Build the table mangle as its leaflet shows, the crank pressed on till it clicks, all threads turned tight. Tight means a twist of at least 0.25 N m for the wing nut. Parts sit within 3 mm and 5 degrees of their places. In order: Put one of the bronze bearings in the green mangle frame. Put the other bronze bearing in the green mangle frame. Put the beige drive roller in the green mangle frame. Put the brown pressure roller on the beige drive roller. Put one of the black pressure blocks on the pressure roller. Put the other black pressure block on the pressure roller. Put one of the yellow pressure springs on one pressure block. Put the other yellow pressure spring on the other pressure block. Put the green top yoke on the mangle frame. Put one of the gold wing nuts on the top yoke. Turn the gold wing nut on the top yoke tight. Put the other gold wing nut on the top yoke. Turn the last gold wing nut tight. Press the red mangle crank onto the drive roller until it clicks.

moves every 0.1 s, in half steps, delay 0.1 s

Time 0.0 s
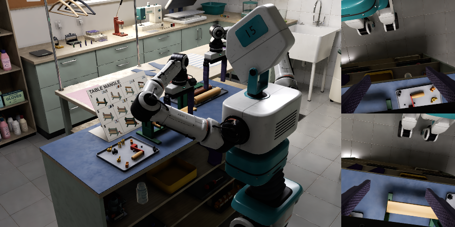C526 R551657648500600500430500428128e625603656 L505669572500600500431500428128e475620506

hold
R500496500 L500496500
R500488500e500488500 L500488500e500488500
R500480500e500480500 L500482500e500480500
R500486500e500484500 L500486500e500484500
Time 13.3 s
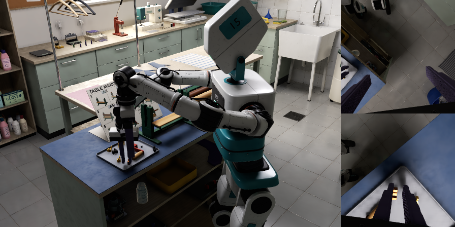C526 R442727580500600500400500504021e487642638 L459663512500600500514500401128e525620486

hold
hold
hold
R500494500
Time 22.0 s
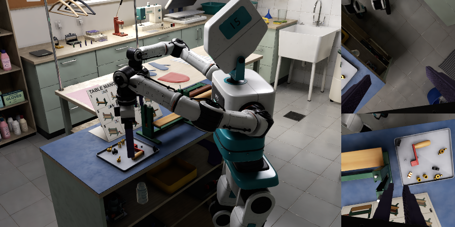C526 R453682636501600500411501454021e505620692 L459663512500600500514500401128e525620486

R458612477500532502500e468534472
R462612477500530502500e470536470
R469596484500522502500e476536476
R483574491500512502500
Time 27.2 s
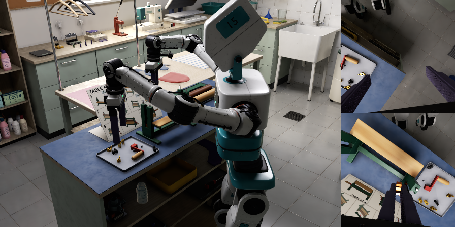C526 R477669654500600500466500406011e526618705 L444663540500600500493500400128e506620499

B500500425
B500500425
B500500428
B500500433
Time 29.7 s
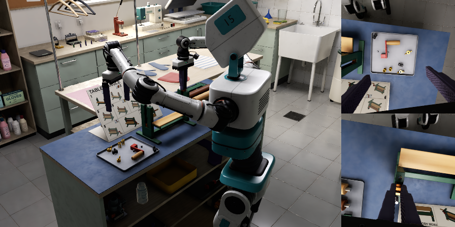C526 R513681694500600500430500429011e583623721 L435663603500600500452500413128e472621543

hold
hold
R502500500500500498540
R502500500500500498540
R500500500500502500540
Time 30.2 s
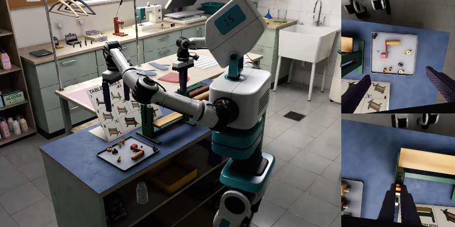C526 R513682694500600500430500429011e582623721 L435663603500600500452500413128e472621543

R500500500500502500540
R502500500500500500540
R500500500500498500534
hold
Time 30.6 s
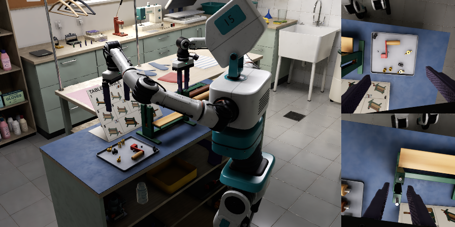C526 R513682694500600500429500429051e582623721 L435663603500600500452500413128e472621543

hold
hold
hold
R504484506500504500500
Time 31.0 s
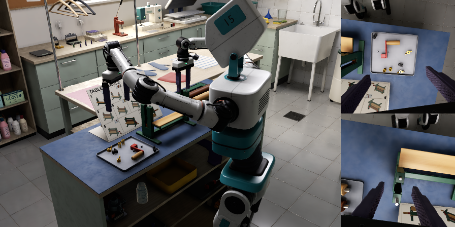C526 R513682694500600500430500429064e582623721 L435663603500600500452500413128e472621543

R511458519500512500500
R521450538500522502500e532482500
R534462561500534500500
R542488579500544500500
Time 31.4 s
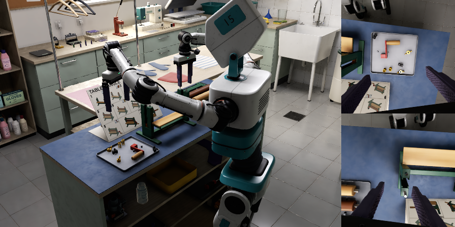C526 R516674700499600500422499438064e586621721 L435663603500600500452500413128e472620543

R549514592500552500500
R553532598500556498500
R553540598500556498500e559534514
R553540596502554500500e557532510
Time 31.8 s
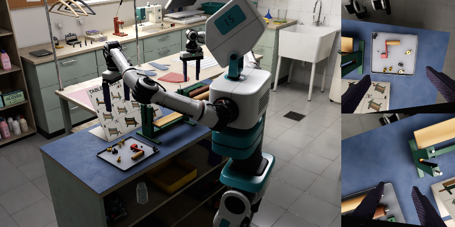C526 R527678720500600499404500473064e599626725 L435663603500600500452500413128e472621543

R553540596502554500500e554528506
R553542596502556500500
R551540598500556498500
R551540598500556498500
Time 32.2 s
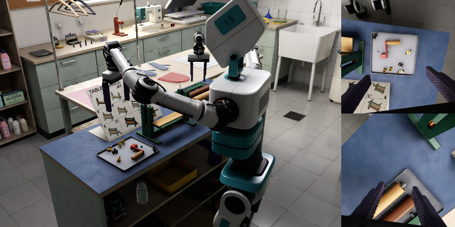C526 R539687741499600500401499515064e611633727 L435663603500600500452500413128e472621543

R553542596502554498500
R553540596502554500500
R549540594502554500500
R542534579502546500500
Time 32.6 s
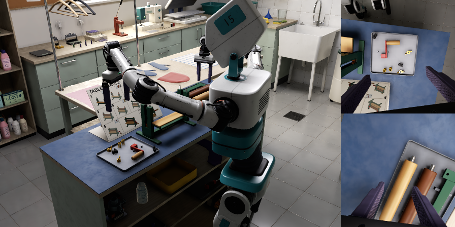C526 R551695762500600499416500554064e616639727 L435663603500600500452500413128e472621543

R532524558502532500500
R517514535502520500500
R505504514
hold
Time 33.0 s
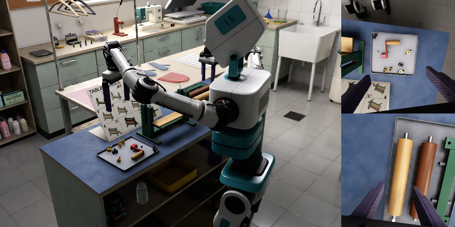C526 R557700773500600499430500571064e616641728 L435663603500600500452500413128e472621543

hold
R500500500
R500514502
R496536504500498498500e496500500
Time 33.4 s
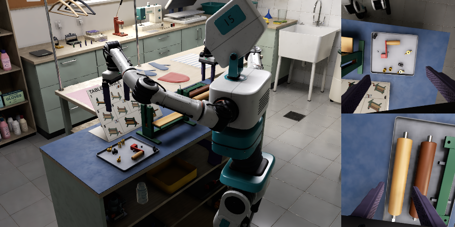C526 R557700773500600500430500571064e616641728 L435663603500600500452500413128e472621543

R496558504e494504502
R496570504
R498578502
R500578502
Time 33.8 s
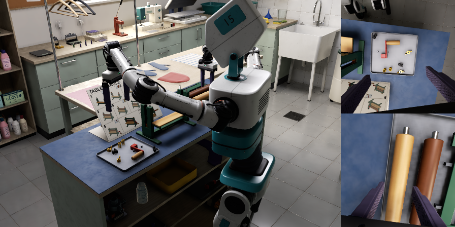C526 R556714774501600500429501570064e615643728 L435663603500600500452500413128e472620543

R500568500
R500550500
R500530500
R500512500
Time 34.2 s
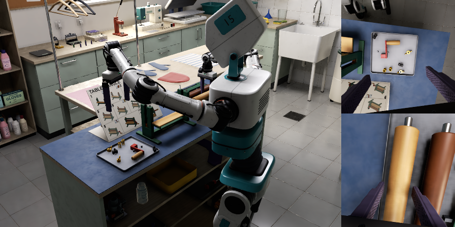C526 R556727774501600500429501570064e614646729 L435663603500600500452500413128e472620543

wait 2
R500500500500500500460
R500500500500500500460
R500500500500500500460
hold
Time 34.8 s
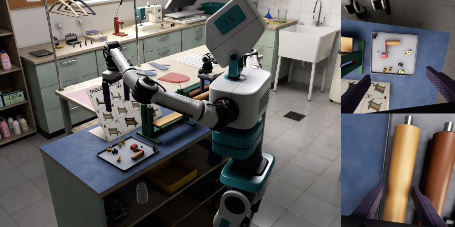C526 R556728774501600500429500570063e614647729 L435663603500600500452500413128e472620543

R500500500500500500460
R500500500500500500490
R500500500500500500490
R500500500500500500490
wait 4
R496468496
R489436485
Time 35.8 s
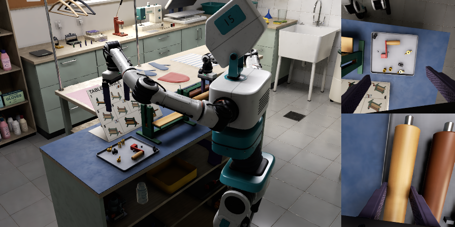C526 R556727774501600500429501570049e614647729 L435663603500600500452500413128e472620543

R471414462
R460406439
R453408426e494470498
R451412424e486466497
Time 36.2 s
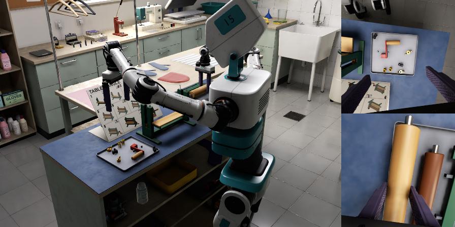C526 R550710764501600501429500571049e615643728 L435663603500600500452500413128e472620543

R452416422e482468497
R450414422e474464496
R450414422
R450414422
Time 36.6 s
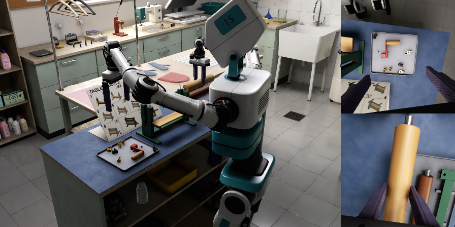C526 R539693748501600500429500571049e611636727 L435663603500600500452500413128e472621543

R452416422
R452416422
R448426418
R444438414e447454480
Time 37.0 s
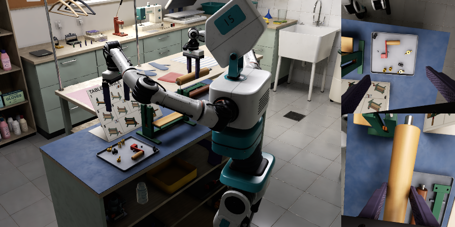C526 R528676731501600500429500571049e602628726 L435663603500600500452500413128e472621543

R441456407e445460478
R439474403e440464476
R437488399e436470471
R435492399e432472467
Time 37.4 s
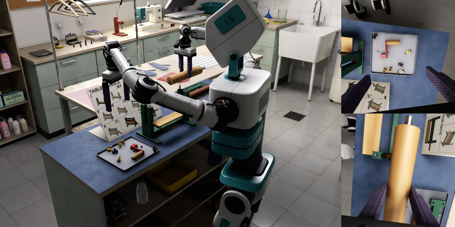C526 R515668711501600500429500571049e589619721 L435663603500600500452500413128e472620543

R435494399e431476463
R435494399e429478459
R435498399e427482453
R437502401e430486449
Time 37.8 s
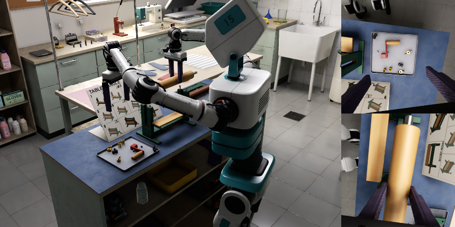C526 R501668688501600500429501571049e573613713 L435663603500600500452500413128e472620543

R442512410e435494451
R452520422500500502500e445500456
R469530452e466508475
R487534481e484512495
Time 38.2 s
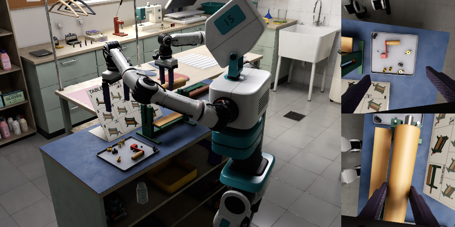C526 R489672670501600500429500571049e558612702 L434663603500600500452500413128e472620543

R496522498e498508504
hold
hold
hold
hold
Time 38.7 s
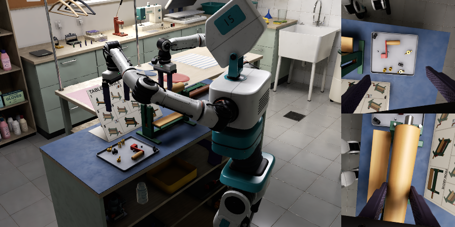C526 R488677669500600500429500571049e556614701 L435663603500600500452500413128e472621543

R504498502504500496500
R506504502509500493500
R502508500
R496510496
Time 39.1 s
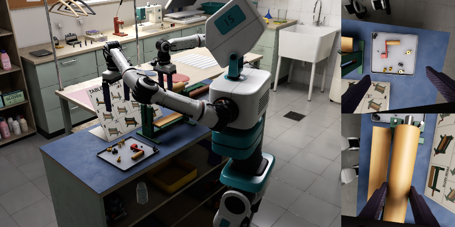C526 R489678669504600504429500571049e555613700 L435663603500600500452500413128e472621543

R498512498498500504500
R500518498494498506500
R502536500494500506500
R502556500
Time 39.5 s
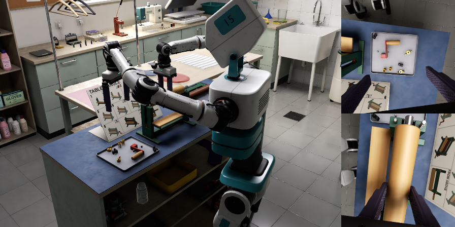C526 R488683669501600501429500570049e555615701 L435663603500600500452500413128e472621543

R502572502
R500578500
R500574500e489528507
R500564500e492524505
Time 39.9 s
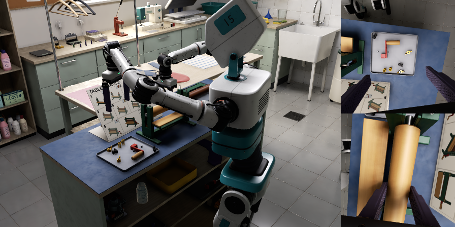C526 R489700669500600500429500570049e554622705 L435663603500600500452500413128e472621543

R500546500e494518504
R502528500e496512502
R500512500e498506502
R500506500e500502500
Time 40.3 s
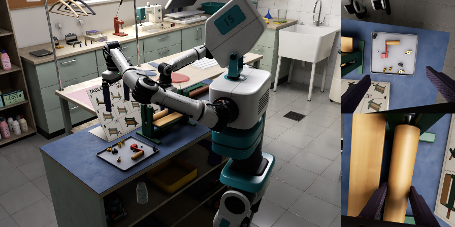C526 R489710669500600500429500571049e552626706 L435663603500600500452500413128e472621543

hold
hold
hold
hold
R500502500500500502510
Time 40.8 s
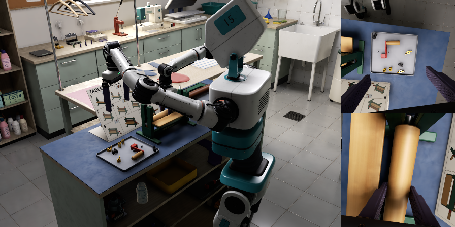C526 R489711669500600500429500570049e552627706 L435663603500600500452500413128e472621543

R500502500500500500505
R500502500498500500500
hold
hold
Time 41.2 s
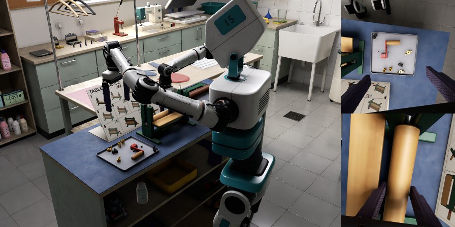C526 R488711669500600500429500570054e552627706 L435663603500600500451500413128e472621543

hold
R502480500
R502446500502500500500
R509420515
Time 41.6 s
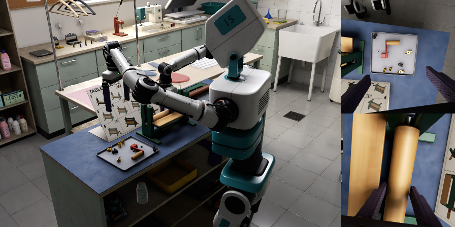C526 R489708669500600500429500570054e552627706 L435663603500600500452500413128e472621543

R523414538
R540420561500502498500
R551426576e570472533
R554432586500502500500e576478536
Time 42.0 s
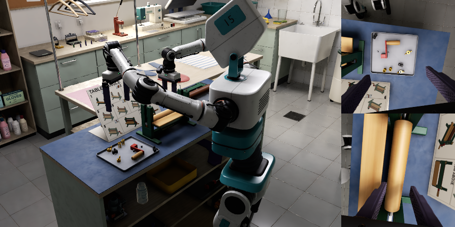C526 R495690678500600501430499571054e561620709 L435663603500600500452500413128e472621543

R557438592500504500500e578488536
R561456597e576502534
R565482603500502498500e576514534
R566506607500502498500
